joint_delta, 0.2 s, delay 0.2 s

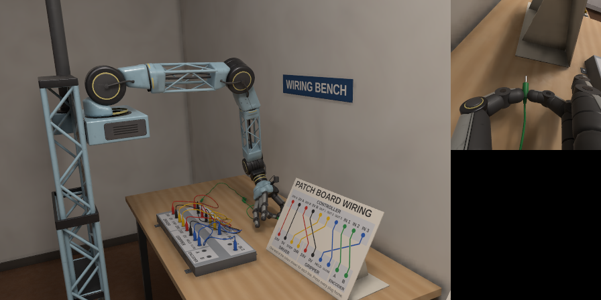R joints 5 86 19 84 -89 66 -114, 697 -91 52, 1 -74 -68, -98 -15 15, 5, tips 0 -16 158, 30 101 174, 0 12 159, -30 96 175. Torso joints 824. Base. Camera -149 -1488 765, 39 89 -24, 91 -41 -5

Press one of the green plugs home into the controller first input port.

R518441518553525512494495t500509495i500506496m500488493r500499501 B500500500
